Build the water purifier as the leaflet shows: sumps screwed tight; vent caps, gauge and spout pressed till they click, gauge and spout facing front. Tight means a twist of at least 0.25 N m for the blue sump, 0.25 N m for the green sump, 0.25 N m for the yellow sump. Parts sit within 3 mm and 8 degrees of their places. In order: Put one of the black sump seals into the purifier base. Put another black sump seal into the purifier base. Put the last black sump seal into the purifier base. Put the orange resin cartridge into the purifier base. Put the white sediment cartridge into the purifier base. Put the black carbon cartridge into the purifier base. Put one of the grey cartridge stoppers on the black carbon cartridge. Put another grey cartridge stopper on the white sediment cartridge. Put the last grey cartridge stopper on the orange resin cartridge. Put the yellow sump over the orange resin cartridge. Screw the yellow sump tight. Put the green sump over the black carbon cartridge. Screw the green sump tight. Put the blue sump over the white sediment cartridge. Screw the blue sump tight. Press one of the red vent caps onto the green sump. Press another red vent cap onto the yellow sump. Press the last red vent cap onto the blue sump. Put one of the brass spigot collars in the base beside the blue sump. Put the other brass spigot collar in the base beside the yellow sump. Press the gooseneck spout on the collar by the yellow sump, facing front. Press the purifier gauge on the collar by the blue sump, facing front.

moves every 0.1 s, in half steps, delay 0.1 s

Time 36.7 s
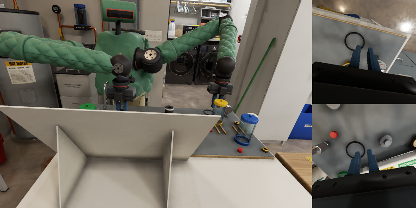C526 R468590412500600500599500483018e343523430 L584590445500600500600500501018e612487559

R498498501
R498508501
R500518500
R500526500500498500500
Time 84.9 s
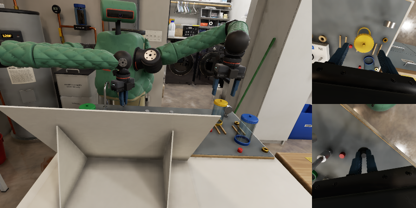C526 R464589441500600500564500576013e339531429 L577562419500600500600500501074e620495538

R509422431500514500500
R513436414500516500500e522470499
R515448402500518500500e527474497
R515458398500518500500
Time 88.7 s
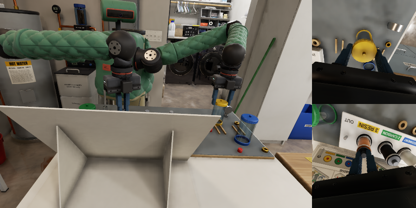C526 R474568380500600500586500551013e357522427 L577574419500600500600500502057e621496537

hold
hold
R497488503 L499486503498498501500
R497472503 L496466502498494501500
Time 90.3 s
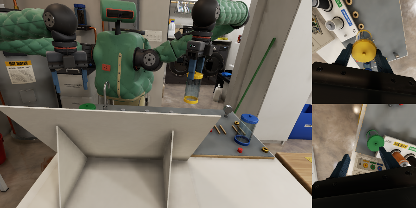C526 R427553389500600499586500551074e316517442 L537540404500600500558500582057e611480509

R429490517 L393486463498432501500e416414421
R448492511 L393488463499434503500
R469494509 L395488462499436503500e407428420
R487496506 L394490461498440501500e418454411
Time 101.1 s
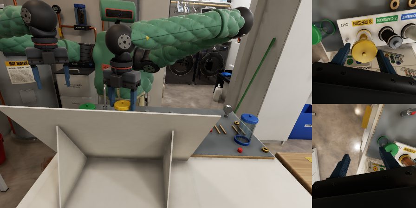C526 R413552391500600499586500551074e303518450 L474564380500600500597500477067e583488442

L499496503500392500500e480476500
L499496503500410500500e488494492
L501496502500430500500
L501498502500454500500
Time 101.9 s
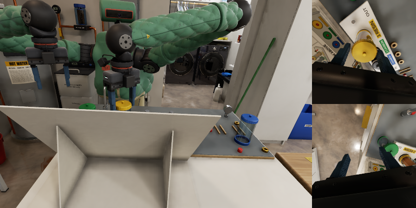C526 R413552391500600499586500551074e303518450 L475564380500600501571500570067e580482445

L499496503500500500460
L499496503500500500460
L499496503500500500460
L497498503500500500460
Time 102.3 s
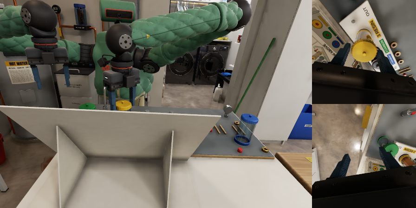C526 R413552391500600499586500551074e303518450 L475564380500600501571499571057e580482445

L497498503500500500490
L497498503500500500490
L497498503500500500490
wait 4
L497498503500530500500
L497498503500564500500
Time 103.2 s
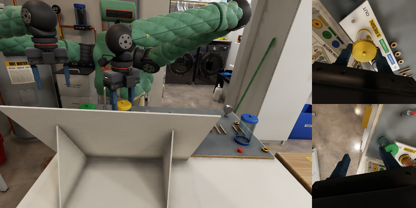C526 R413552391500600499586500551074e303518450 L475564380500600501573499569056e580482445

L497498503500588500500e506534478
L497498503500604500500
L497498503500610500500
L497498503500612500500e503536477
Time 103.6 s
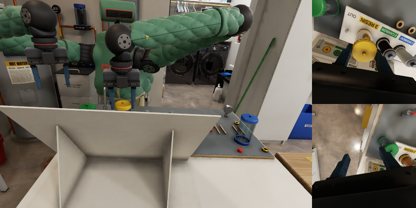C526 R413552391500600499586500551074e303518450 L474564380501600500600499507056e582487443

L498498505500612500500
L498498505500612500500e502534480
L498498505500610500500
L500498504500610500500e498530481
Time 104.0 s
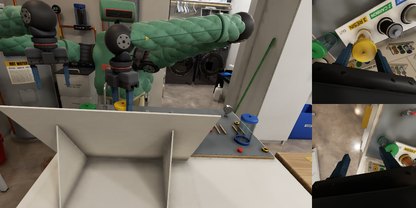C526 R413552391500600499586500551074e303518450 L474564380501600500572499431056e584493441

L500498504500612500500
L500498504500610500500e497528482
L500498504500612500500
L500498504500612500500e497526484
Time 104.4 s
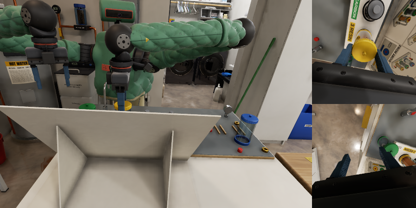C526 R413552391500600499586500551074e303518450 L474564380500600499496499400056e586499439

L502498504500610500500
L501498502500610500500e498524486
L501498502499612498500
L501498502499612498500e496524485
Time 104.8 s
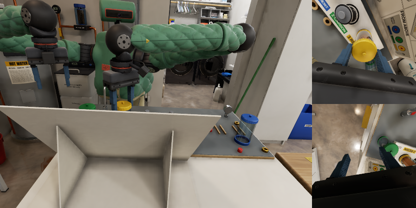C526 R413552391500600499586500551074e303518450 L474564380500600499417499444056e587504438

L501498502499610498500
L501498502500608500500
L501498502499592498500e489488494
L500498500499576498500e486464502
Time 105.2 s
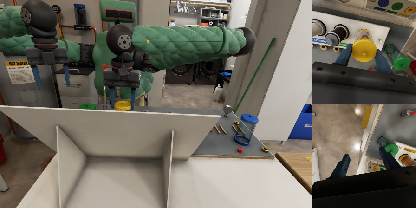C526 R413552391500600499586500551074e303518450 L474564380499600500401499511056e588507437

L498498501500544500500
hold
hold
hold
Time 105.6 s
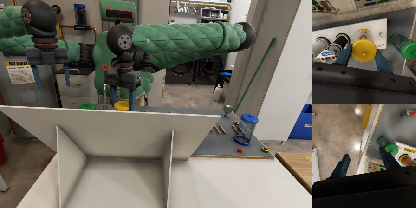C526 R413552391500600499586500551074e303518450 L475564380499600500407499537056e587502438

L498498501499500498511
hold
hold
L499496503
L500494504500494500500
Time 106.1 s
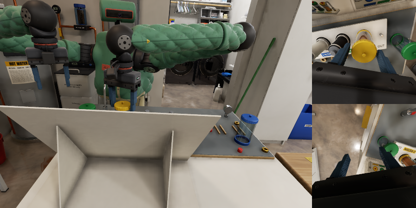C526 R413552391500600499586500551074e303518450 L474564380500600500407500538067e587502438

L500496504500472500500
L500496504500444500500
L497496503500418500500
L496496502498398501500
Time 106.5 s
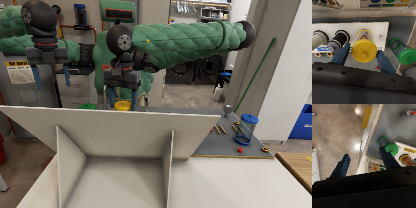C526 R413552391500600499586500551074e303518450 L475564380500600500401500517067e587500439

L496496502499390498500e485480496
L497496503500390500500
L499498503500388500500
L499496503500388500500e482476499
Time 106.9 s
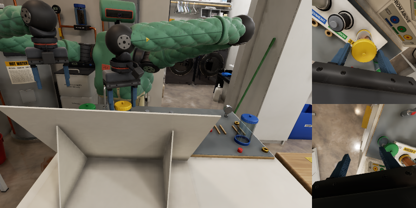C526 R413552391500600499586500551074e303518450 L474564380500600500419500442067e585495440

L499496503500390500500
L498496501500388500500e479474496
L497494503500390500500
L497496503500390500500e477472497
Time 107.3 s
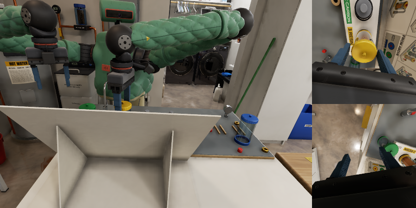C526 R413552391500600499586500551074e303518450 L474564380500600500489500401067e583489442

L499498503499390498500
L501498502500390500500e476472499
L499494503500388500500
L499496503500388500500
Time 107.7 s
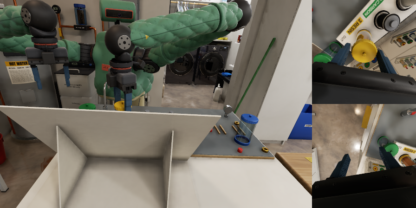C526 R413552391500600499586500551074e303518450 L474564380500600500566500425067e580482445

L498494501500388500500e470466502
L499496503500390500500
L499498503500390500500
L499496503500394500500e468466501
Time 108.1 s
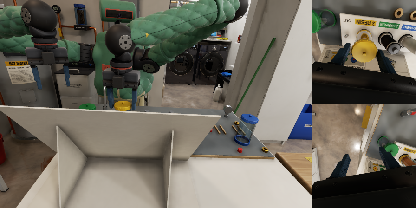C526 R413552391500600499586500551074e303518450 L474564380500600501600500499067e575473448

L499496503500408500500e487496490
L501496502500428500500e494506485
L501498502500454500500
L499496503500478500500
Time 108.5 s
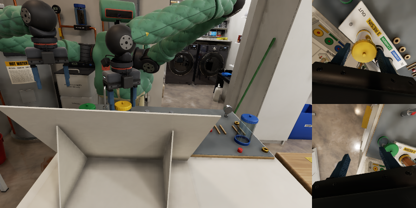C526 R413552391500600499586500551074e303518450 L475564380500600501578500563067e573469450

L498496505499492498500
hold
hold
L499498503500500500460
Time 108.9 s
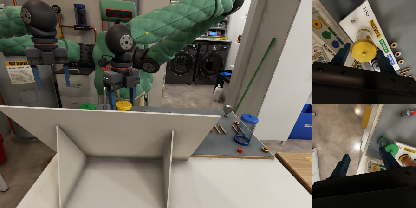C526 R413552391500600499586500551074e303518450 L475564380500600500571499571067e572467450

L499498503500500500460
L499496503500500500460
L499496503500500500490
L499496503498500501490
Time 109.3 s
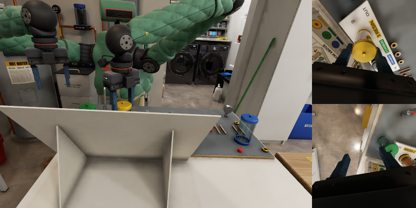C526 R413552391500600499586500551074e303518450 L475564380500600501571499571056e572467450

L499496503498500501490
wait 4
L499496503500530500500
L499496503500564500500
L499496503500588500500
L497496503500602500500e517552469
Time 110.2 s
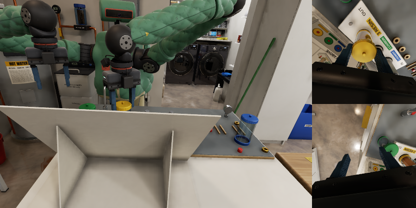C526 R413552391500600499586500551074e303518450 L475564380500600500585499552056e574470449

L497496503500608500500
L497496503501610502500
L497496503500612500500
L497496503500610500500e508542473
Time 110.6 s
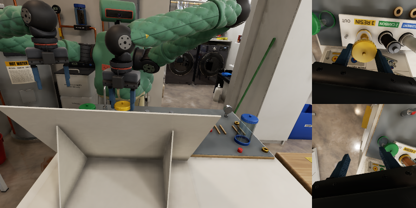C526 R413552391500600499586500551074e303518450 L474564380501600500594499466056e580481445

L497496503502612499500
L499496503502610499500
L499496503500610500500e504536479
L500496504500610500500
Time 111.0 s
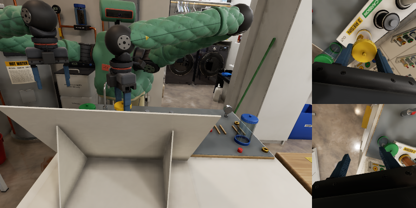C526 R413552391500600499586500551074e303518450 L474564380501600500537499407056e583489442

L500496504500610500500e503534481
L500496504500610500500
L499496503500612500500e498530481
L499496503500610500500
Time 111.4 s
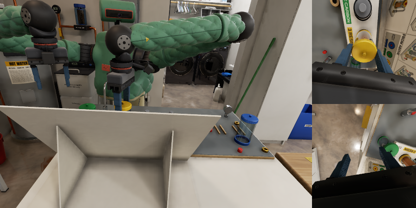C526 R413552391500600499586500551074e303518450 L474565380500600499466499406056e585494441

L499496503500612500500e498528481
L499496503500610500500
L499496503500610500500e497526484
L499496503500610500500
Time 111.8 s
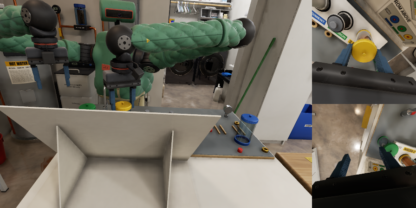C526 R413552391500600499586500551074e303518450 L474565380500600499404499472056e587500439

L499496503500594500500e491496493
L499496503499576498500
L499496503499542498500
L499496503499516498500
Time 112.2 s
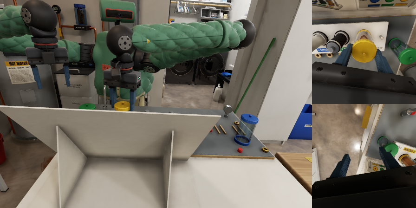C526 R413552391500600499586500551074e303518450 L474565380499600500405499531056e587500439

hold
hold
L499496503499500498511
hold
hold
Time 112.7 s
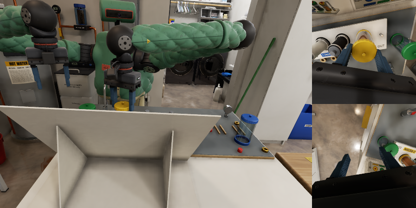C526 R413552391500600499586500551074e303518450 L475565380499600500407499538056e587500439

hold
L499496503500494500500
L499496503500472500500
L499498503500444500500
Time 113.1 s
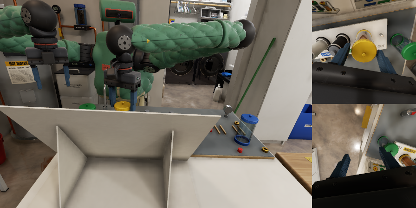C526 R413552391500600499586500551074e303518450 L475565380500600500407500536067e586500439

L497496503500416500500
L497496503500400500500e485480496
L497496503500392500500
L499496503500390500500e484478498
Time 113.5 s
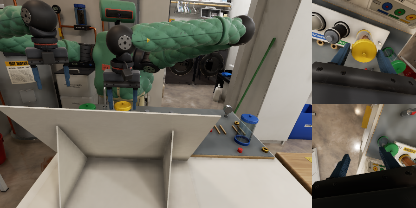C526 R413552391500600499586500551074e303518450 L474565380500600500402500480067e585496440

L499496503499386498500
L499496503499390498500e479476496
L497496503500392500500
L499496503500388500500
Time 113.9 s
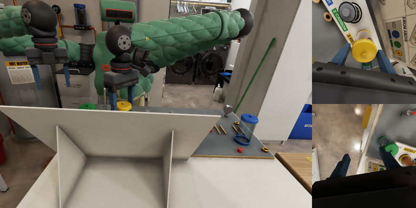C526 R413552391500600499586500551074e303518450 L474565380501600499449500414067e583490442

L498496501500390500500
L498496501500390500500e477472497
L499496503500388500500
L499496503500388500500
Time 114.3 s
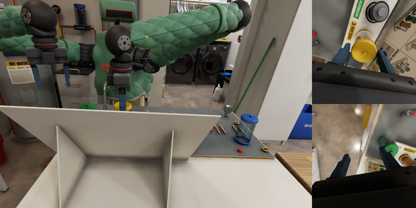C526 R413552391500600499586500551074e303518450 L474565380500600500530500404067e580483444

L499496503500388500500
L499496503500392500500e470468502
L499496503500392500500
L499498503500388500500
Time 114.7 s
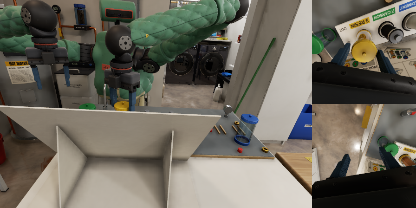C526 R413552391500600499586500551074e303518450 L474565380500600500591500458067e576474447

L499496503499390498500
L499496503499394498500e462464503
L499496503500406500500e491502489
L501496502500428500500e516536476
